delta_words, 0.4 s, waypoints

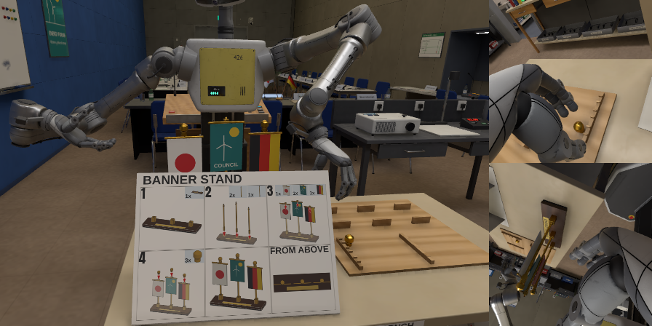R -439 216 1012, 94 -33 -8, 34 93 16, 104, tips 9 -10 133, 25 112 135, 7 113 135, -11 113 131. L 238 351 848, -8 99 -14, -82 2 58, 42, tips 14 -22 134, 25 -79 136, 6 -80 135, -11 -80 131. Base. Camera 509, 1 31 95, 100 -2 0

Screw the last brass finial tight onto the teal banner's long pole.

R right 0 L right 46 down 52 near 16 tipaway 5 cw 26 tipright 6t500500500r500500500 B500500500
